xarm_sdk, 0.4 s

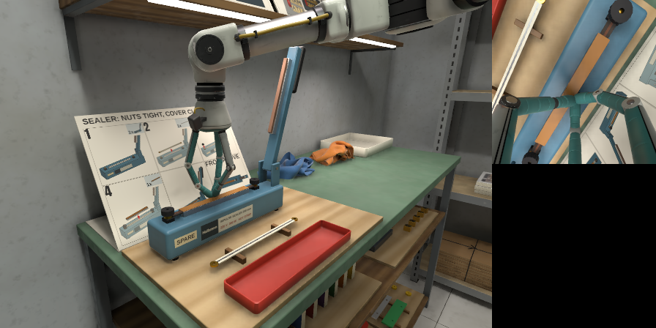R 655 -215 97, 0 0 -100, 100 -6 0, 0, tips 0 -3 194, 5 3 197, -1 3 199. Camera 198 204 342, 63 -73 -28, -76 -65 0
arm.set_servo_cartesian([655.4, -214.8, 97.2, -180.0, 0.1, 86.4])
arm.set_gripper_position(0)
arm.move_thumb(0.0, -3.0, 194.0)
arm.move_index(5.2, 2.7, 197.0)
arm.move_middle(-1.4, 2.8, 198.8)

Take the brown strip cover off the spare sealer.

arm.set_servo_cartesian([652.2, -215.1, 90.5, -179.9, 0.2, 86.4])
arm.set_gripper_position(64)
arm.move_thumb(0.0, -13.4, 199.8)
arm.move_index(8.9, 5.6, 199.7)
arm.move_middle(-2.2, 1.2, 199.7)
